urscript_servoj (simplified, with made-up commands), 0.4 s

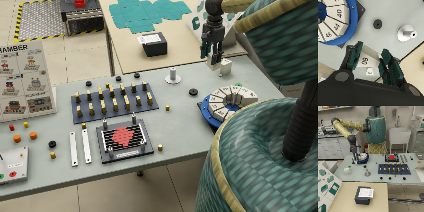R joints 128 52 41 97 111 72 115, 764 -410 166, 0 0 -100, 99 11 0, 52. Torso joints 649. Base. Camera -159 391 899, 66 -39 -64, -51 -86 -1
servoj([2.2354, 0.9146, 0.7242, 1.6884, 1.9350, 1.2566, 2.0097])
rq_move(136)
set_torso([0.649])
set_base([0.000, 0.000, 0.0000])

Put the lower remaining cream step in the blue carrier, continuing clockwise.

servoj([2.3563, 1.0654, 0.6796, 1.9250, 1.8558, 1.3020, 1.8878])
rq_move(158)
set_base([0.000, 0.000, -0.0005])
